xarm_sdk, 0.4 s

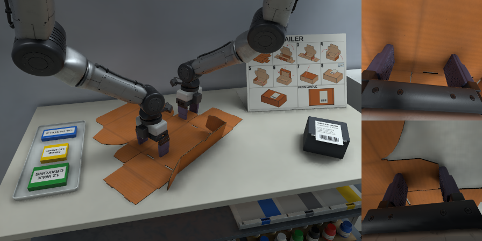R 414 -157 15, -2 5 -100, 44 -90 -6, 57. L 268 38 15, 0 0 -100, -90 -43 0, 90. Base. Camera -447 237 587, 77 -33 -54, -39 -92 -1
right.set_servo_cartesian([413.5, -157.4, 14.9, -176.6, -0.2, 26.0])
right.set_gripper_position(519)
left.set_servo_cartesian([268.2, 37.8, 14.8, 180.0, 0.0, -64.8])
left.set_gripper_position(812)
base.move(0.0, 0.0, 0.0)

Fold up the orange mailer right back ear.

right.set_servo_cartesian([407.3, -150.6, 23.3, -176.0, -0.1, 26.0])
right.set_gripper_position(508)
left.set_servo_cartesian([265.1, 37.5, 5.8, 180.0, -0.1, -64.8])
left.set_gripper_position(814)
